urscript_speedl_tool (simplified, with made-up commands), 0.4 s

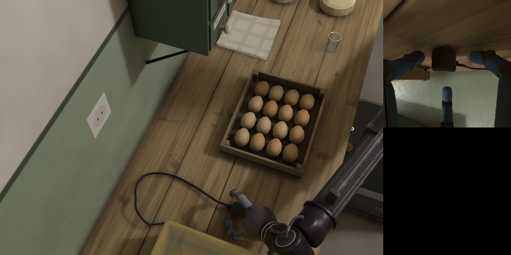R 79 1101 428, -39 67 63, -91 -38 -17, 73, tips 0 -45 146, 39 22 147, -39 22 146. Camera 1139, -4 85 53, 100 4 0

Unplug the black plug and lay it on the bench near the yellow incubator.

speedl(in_tool([-0.054, -0.002, -0.079, -0.51, -0.20, -0.21]), a=5)
rq_move(120)
set_thumb([0.000, 0.000, 0.000])
set_index([0.000, 0.000, 0.000])
set_middle([0.000, 0.000, 0.000])
